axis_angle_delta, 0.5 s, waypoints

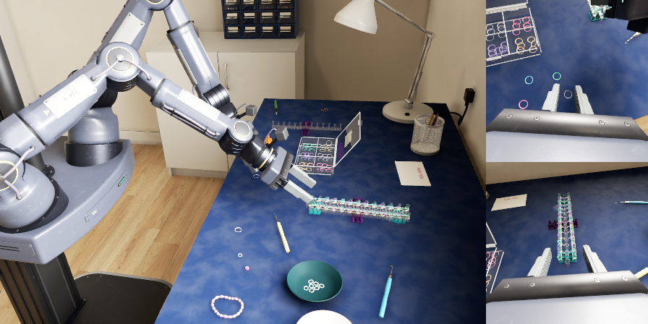R 682 78 58, 80 -2 -60, -3 -100 1, 58. L 522 216 34, 54 -20 -82, -34 -94 0, 28. Camera 763 -805 662, -23 83 -50, 97 23 -6

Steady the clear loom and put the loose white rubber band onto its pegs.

right position: 0.0 0.3 -0.4; rotation: 0.30 0.26 -0.92 0.4
left position: 0.0 0.0 -0.5; rotation: 0.07 0.94 0.34 0.1
